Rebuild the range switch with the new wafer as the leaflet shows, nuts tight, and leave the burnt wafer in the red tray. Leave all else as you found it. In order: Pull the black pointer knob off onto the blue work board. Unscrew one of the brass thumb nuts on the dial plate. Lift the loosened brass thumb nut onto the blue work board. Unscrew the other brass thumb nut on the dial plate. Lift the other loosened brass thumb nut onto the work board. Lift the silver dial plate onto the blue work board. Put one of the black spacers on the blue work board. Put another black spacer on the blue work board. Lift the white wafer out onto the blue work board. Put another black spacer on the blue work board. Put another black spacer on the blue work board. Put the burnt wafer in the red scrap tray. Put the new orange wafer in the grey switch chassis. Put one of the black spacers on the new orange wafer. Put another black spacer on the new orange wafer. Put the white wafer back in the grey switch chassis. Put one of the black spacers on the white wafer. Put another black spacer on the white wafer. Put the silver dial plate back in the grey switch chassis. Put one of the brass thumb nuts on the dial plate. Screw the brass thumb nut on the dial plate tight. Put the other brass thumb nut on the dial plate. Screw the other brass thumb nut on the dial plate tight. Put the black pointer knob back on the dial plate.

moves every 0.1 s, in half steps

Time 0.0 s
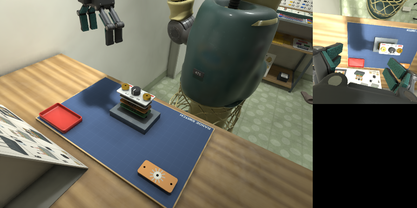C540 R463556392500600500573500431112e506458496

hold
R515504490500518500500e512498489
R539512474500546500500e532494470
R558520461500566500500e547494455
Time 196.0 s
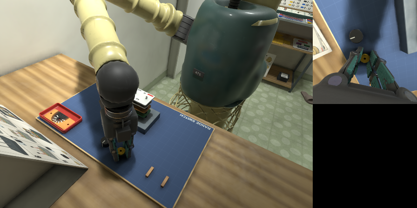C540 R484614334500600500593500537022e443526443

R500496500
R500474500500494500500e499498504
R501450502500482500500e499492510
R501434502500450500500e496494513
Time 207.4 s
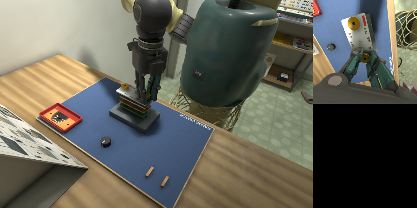C540 R500588367500600500590500544021e442507470

R502500499500610500500e539450508
R502500499500610500500e544446505
R502500501500610500500e548444506
R502502501502608501500e551444505
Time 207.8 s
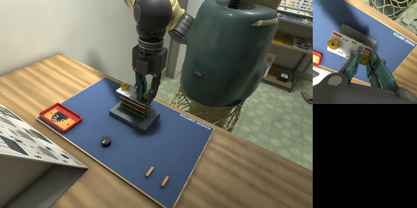C540 R500588367500600500588500453021e451496472

R502502501502608501500
R502502501502608501500e564444502
R502502501502610501500e566446501
R502502501502610501500e574446497
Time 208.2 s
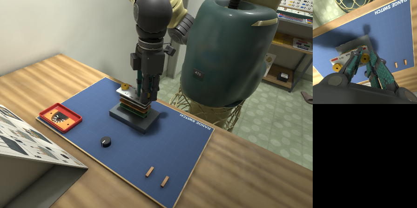C540 R500588367500600500524500403021e465483473

R502502501502608501500e579446494
R502502501502608501500e586446492
R502502501502602501500e586452490
R502502501501564502500
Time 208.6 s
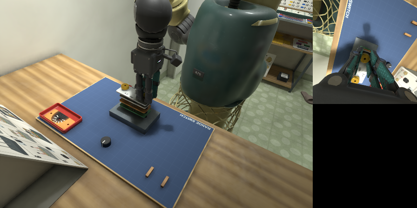C540 R499587367500600500455500411021e482472472

hold
hold
R502502501500500500500
hold
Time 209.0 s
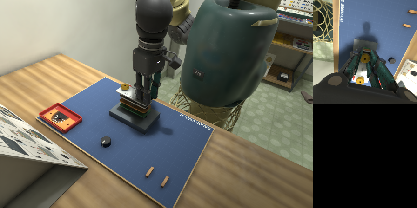C540 R499587367500600500438500421021e486471471

R502502501500498500514
R502502501500498500511
hold
hold
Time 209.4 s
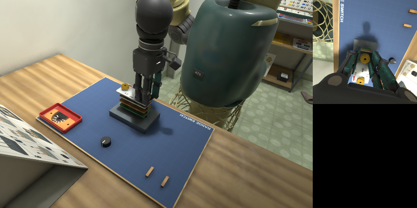C540 R500588367500600500438500421032e486471471

R500500500500490500500
R500500500500452500500e455522503
R500500500500412500500e421542506
R498500499500396500500e413552505
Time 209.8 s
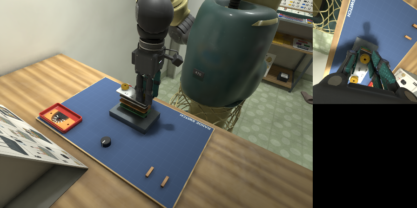C540 R500588367500600500469500405032e477475472

R500500500500390500500
R502498499500390500500e423558500
R501500498500392500500
R498502499500392500500e435560495
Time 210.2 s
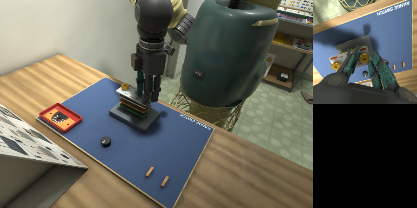C540 R500588367500600500550500413032e460487472

R500500500500392500500e437560494
R502500501500390500500e443558494
R500500500500392500500e452556492
R500500500500392500500e455556491
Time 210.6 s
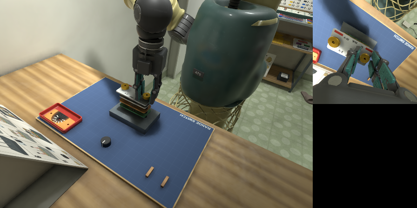C540 R500588367500600500598500479032e447500471

R501500498500390500500e460554488
R501502498500390500500e464554489
R502502501499392502500e468552488
R502500501499392502500
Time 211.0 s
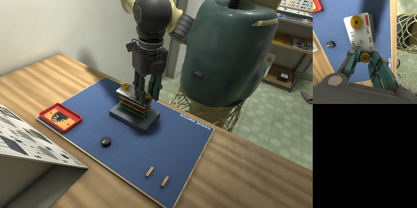C540 R500588367500600500587500550032e439512469

R500500500500390500500e472548488
R501500498500392500500e472552488
R501502498500396500500
R502500501500396500500e481544488
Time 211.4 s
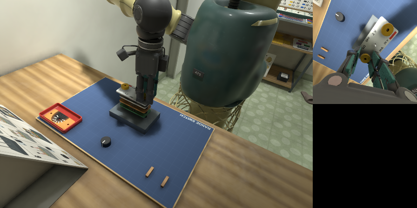C540 R500588367500600500513500599032e434522467

R502500501500396500500e481546488
R500502500500396500500e483544487
R500500500499396502500
R500500500499396502500e487538488
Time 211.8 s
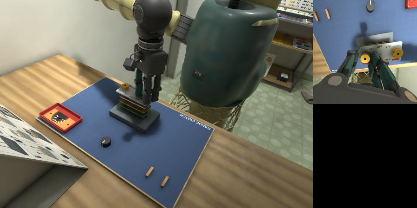C540 R500588367500600500438500578032e430531465

R501500498500398500500e488544486
R500502500502398501500
R502500501502396501500e491534487
R502498499500420500500
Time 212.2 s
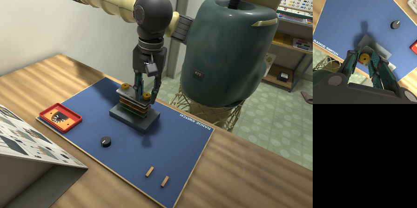C540 R500587367500600501401499511032e428539462

R501502498500462500500
R500500500500490500467
hold
R500500500
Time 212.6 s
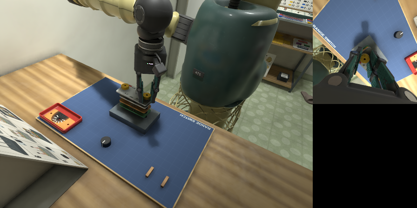C540 R500588367500600501400500494023e427541461

hold
R500500500500524500500e500500500
R500500500500566500500
R500500500500596500500e507470511
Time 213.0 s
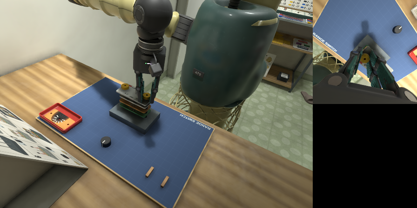C540 R500588367500600501401500517022e428539462

R500500500500604500500
R502500501500604500500e512464510
R502502501500604500500
R502502499500604500500e516458511
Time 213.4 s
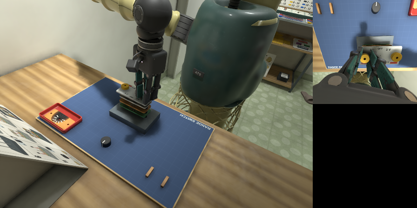C540 R500588367500600500443500582022e430530465

R502500499500604500500e516462509
R502500499500602500500
R502502499500602500500e518458510
R502502499500604500500e519462508
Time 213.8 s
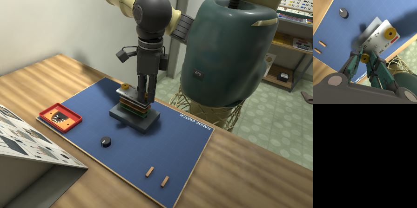C540 R500588367500600500509500600022e434522467

R502502499500606500500
R502502499500608500500e527454508
R502502499500610500500
R503502497500610500500e533450508
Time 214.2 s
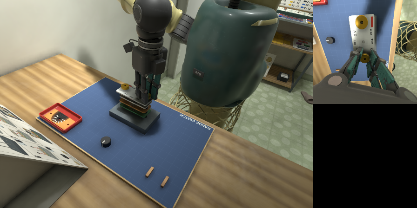C540 R500588367500600500585500553022e440511470

R501502496500608500500e534452506
R501502496500608500500e538450505
R501502498500608500500
R501502498500610500500e548444506
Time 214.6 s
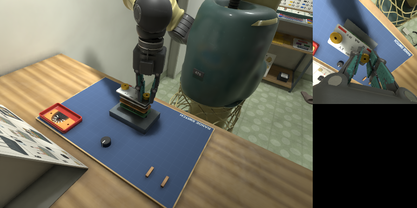C540 R500588367500600500596500473022e448500471

R501502498502610501500e549446502
R501502498502610501500e556444502
R501502498502610501500e562442502
R501502498501610502500e569442500
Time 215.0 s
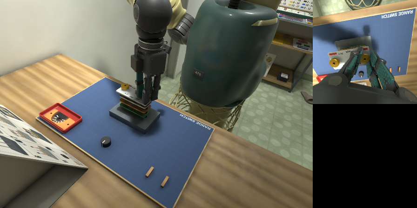C540 R500588367500600500554500416022e459488472

R501502498501610502500
R500502500501608502500e578444496
R500502500502610501500
R500502500500600500500e581452493
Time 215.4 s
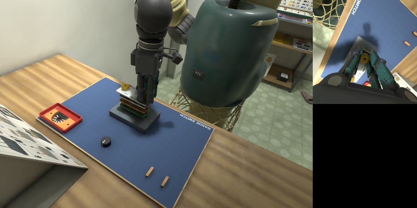C540 R500588367500600500463500407022e476476472

R500502500501562502500
R500502500501522502500
hold
hold
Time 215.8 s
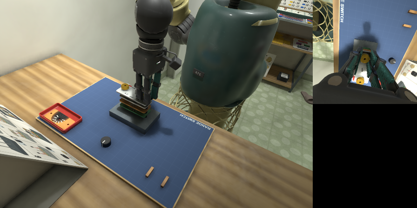C540 R500588367500600501438500421022e484472471

R500502500500498500514
R500502500500498500511
hold
hold
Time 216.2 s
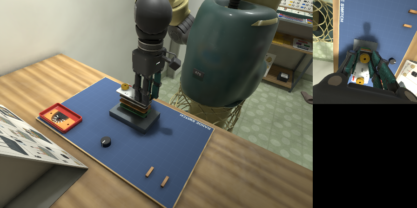C540 R499588367500600501439500421033e483472471

R502500501499474502500
R500500500500430500500e442532506
R500500500500400500500e414552508
R498500499500392500500
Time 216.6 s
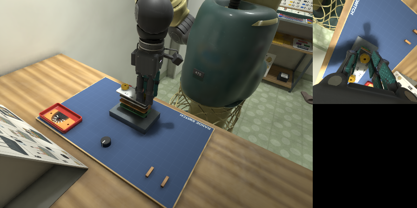C540 R500588367499600500480500402033e473478472

R502500501500392500500e420556501
R502498501500392500500
R498502499500392500500e432560496
R500500500500390500500
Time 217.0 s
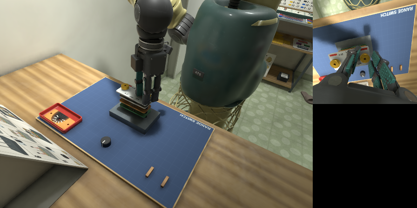C540 R500588367499600500559500419033e457490472

R501500498500390500500e443560494
R501500498500392500500e447560490
R500502500500392500500
R502502501500392500500e459554490
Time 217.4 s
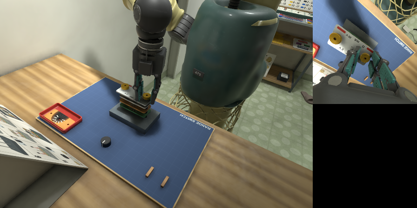C540 R500588367500600500599500489033e446502471

R502500501500392500500e460558488
R500500500502392501500
R500500500500390500500e470550487
R502500499500390500500e470552489
